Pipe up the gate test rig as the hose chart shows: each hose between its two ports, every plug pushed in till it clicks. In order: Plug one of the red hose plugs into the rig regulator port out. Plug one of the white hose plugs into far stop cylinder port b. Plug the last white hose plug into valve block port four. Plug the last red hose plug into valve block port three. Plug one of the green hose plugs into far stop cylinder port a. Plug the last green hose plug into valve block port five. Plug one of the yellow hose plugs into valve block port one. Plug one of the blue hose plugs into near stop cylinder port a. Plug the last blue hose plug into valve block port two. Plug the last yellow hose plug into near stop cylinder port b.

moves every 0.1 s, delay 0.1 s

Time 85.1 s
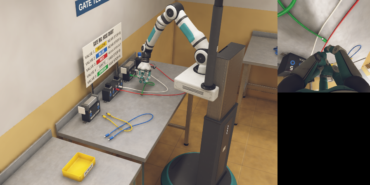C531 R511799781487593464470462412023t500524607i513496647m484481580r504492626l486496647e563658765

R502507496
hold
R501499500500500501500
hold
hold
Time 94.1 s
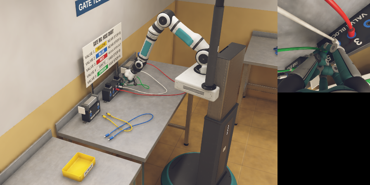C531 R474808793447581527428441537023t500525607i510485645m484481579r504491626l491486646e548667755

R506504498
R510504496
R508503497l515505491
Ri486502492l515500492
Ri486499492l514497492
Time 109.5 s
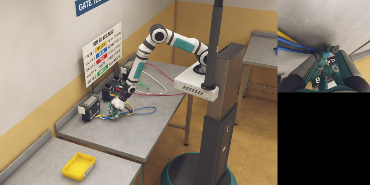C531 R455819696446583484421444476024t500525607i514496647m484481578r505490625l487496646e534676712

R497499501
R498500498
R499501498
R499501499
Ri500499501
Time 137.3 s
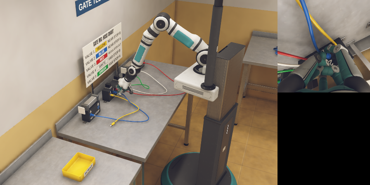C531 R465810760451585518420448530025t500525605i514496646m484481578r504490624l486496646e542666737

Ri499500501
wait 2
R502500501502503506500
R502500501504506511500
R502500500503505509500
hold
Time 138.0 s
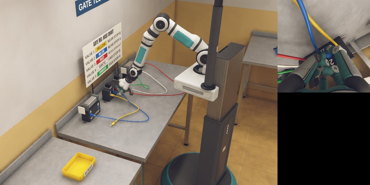C531 R465811760446581523426441532025t500525605i514496647m484481578r504490624l486496646e541667737

hold
hold
Ri482506489l517505490
Ri482506488l518505489
Ri482506487l517505488
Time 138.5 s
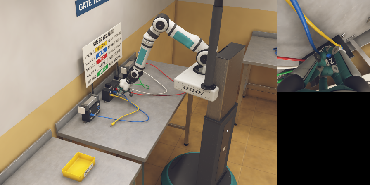C531 R465811760444579525428438532025t500525606i510497645m484481577r505489623l490498644e540668736

Ri482504487l518504487
hold
hold
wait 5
R501497501
hold
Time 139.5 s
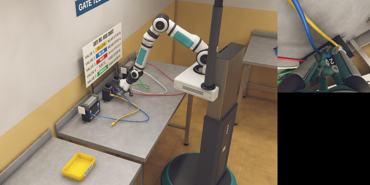C531 R465811760444579525428438532025t500525605i510498644m484481578r504490623l491498644e540668736

hold
hold
R498497502
R495497503
R493496504
R491495505
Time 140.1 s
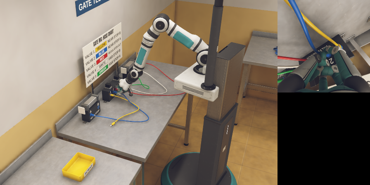C531 R465810760444579525428439532025t500525605i510496645m484481578r504490623l491496644e540668736

R490495505
R488495506
R487495507
R486494507
R484494508
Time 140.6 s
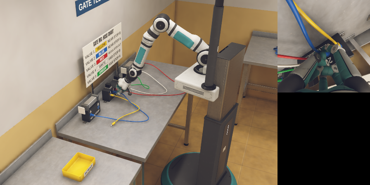C531 R463809761445580524427440533025t500525606i510489645m484481577r505489623l491489644e540668737

R483494509
R483494509
R483492508
hold
hold
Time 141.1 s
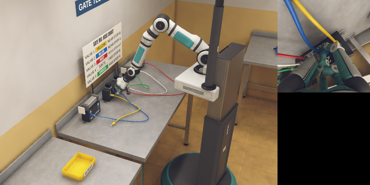C531 R460809762445580524427440533025t500525606i510484645m484481577r505489624l492484644e540668737

hold
R493496504
R500499500
R507501498
R510502496
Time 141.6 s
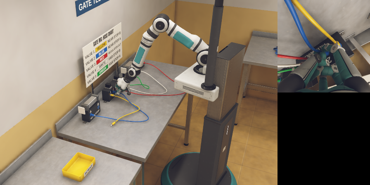C531 R462810762444579525428439532025t500525605i511492645m484481578r504490624l491492644e540668737

R508500497l517509487
Ri481505487l518504488
Ri481503487l518502488
hold
Ri499500498l500500497
Ri509497500l491497500
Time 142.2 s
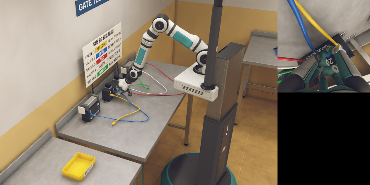C531 R463811761443579525428438532025t500525605i510496645m484481578r504490624l491497644e540668737

Ri509497500l491497500
Ri509497500l491497500
Ri501500501l498500502
Ri496502502l503501502
Ri494502501l506502501
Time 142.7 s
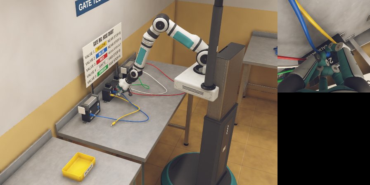C531 R464810761443579525428438532025t500525606i518494646m484481577r505489623l482494645e540668736

Ri496502501l504501501
Rr508493484l502501501
hold
Ri499500500
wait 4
R502500500
hold
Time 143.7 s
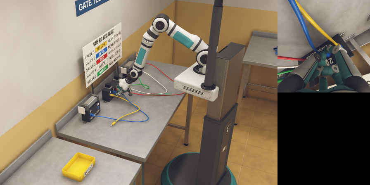C531 R464810761443579525428438532025t500525606i514496647m484481577r504489623l486496646e540668736

hold
hold
R506487496
R511476491500499500500
R512474482500493499500
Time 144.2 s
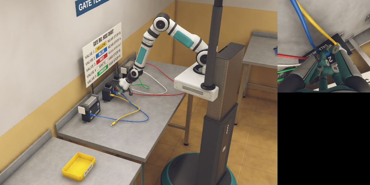C531 R465807760443579525428438532025t500525606i514496647m484481577r504489623l486496646e541666736

R510479474500487499500
R506485470500484499500
R503491468499483499500
R501496467499482499500
R500497467499482499500
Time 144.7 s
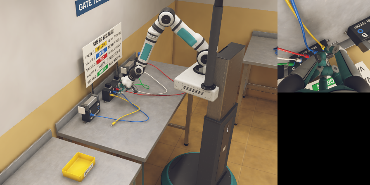C531 R468799744441580510421440513025t500526605i514496647m484481577r504489623l486496646e548657732

R500498467500481499500
R500498467500481499500
R499498467500482499500
R499498467500482499500
R500499467500481499500
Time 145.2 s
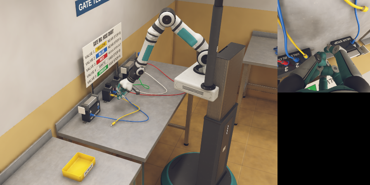C531 R467798726442581490420441486025t500525605i514496647m484481577r504490623l486496646e548656728

R500499467500481499500
R499499467500482499500
R500498466500482499500
R500498467500481499500
R499498467500481499500
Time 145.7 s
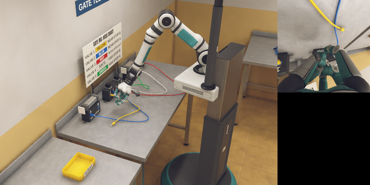C531 R466798705452583470430444457025t500525606i514496647m484481577r504489623l486496646e547657722

R499499467500481499500
R500500467501482499500
R500502469501483499500
R500503472501484499500
R500507480500489500500
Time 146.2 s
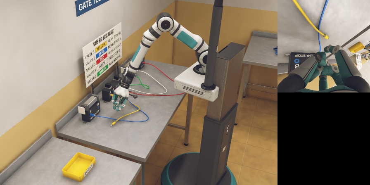C531 R466799689464584459444446437025t500525605i514496647m484481577r504489623l486496646e544660718

R500510488500494500500
R501507495
R501501499
hold
hold
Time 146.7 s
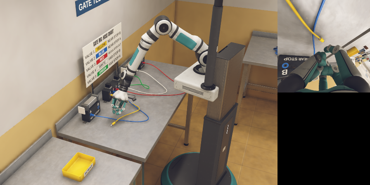C531 R465803684468584457450446432025t500526605i514496647m484481577r504489623l486496646e541664716

R501506499504501497500
R501513498508502493500
R501516497511503492500
R500516498511503493500
R500521498507502496500
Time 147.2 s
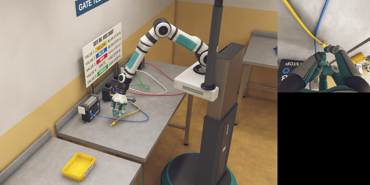C531 R465808684475591468443459428025t500525605i514496647m484481577r504489623l486496646e540667712

R500525499
R500521498
R500514497
R499508497
R499504497
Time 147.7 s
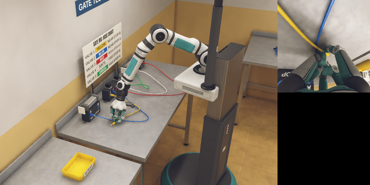C531 R465819683477593472441464428025t500525606i514496647m484481577r504489623l486496646e535675709

hold
hold
Rl499499501
hold
Rl500500501
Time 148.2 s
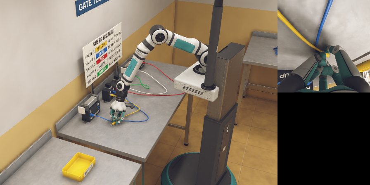C531 R464820682477593472441464428025t500526605i513496646m484481577r504489623l487496646e535676708

Rl511503497
Ri482506488l514504492
Rl517505488
Ri482505488l518505487
R501499500i481503487l519503487
